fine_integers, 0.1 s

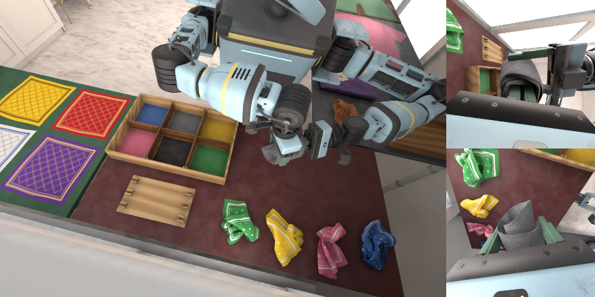R 443 97 282, -8 17 -98, -91 -43 1, 71. L 437 119 294, 44 -88 -18, -22 -30 93, 4. Base. Camera 785 -43 793, -51 -4 -86, -22 97 9
44339,9715,28161,-25605,16272,2486,7097,43685,11888,29374,17840,1125,5875,394,0,0,0

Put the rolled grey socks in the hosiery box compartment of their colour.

44337,9718,28169,-25606,16271,2484,6947,43687,11880,29376,17834,1152,5854,25,4,0,0
